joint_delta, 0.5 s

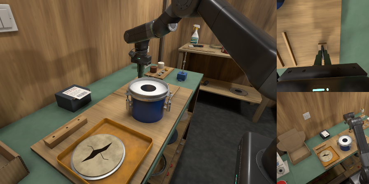R joints 19 69 38 0 73 67, 718 -295 885, 0 0 -100, 100 6 0, 7. Torso joints 482. Base. Camera 269 395 1230, 48 -72 -49, -82 -57 2

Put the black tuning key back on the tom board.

R500503501500495500494
